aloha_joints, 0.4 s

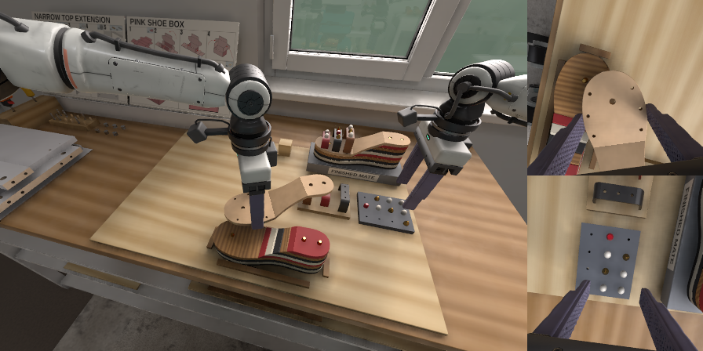R joints 97 37 -100 73 -83 86 -51, 562 -257 81, 0 0 -100, 100 -7 0, 73. L joints 109 26 -111 100 105 -75 0, 448 94 87, 0 0 -100, 93 36 0, 89. Torso joints 268. Base. Camera 150 15 480, 70 13 -70, 19 -98 0
[1.901, 0.451, -1.943, 1.745, 1.830, -1.305, 0.007, 0.70, 1.688, 0.651, -1.748, 1.280, -1.450, 1.501, -0.890, 0.57, 0.268, 0.000, 0.000, 0.000]

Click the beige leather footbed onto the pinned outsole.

[1.911, 0.526, -1.915, 1.921, 1.792, -1.314, -0.169, 0.62, 1.688, 0.651, -1.748, 1.280, -1.450, 1.501, -0.889, 0.57, 0.268, 0.000, 0.000, 0.000]
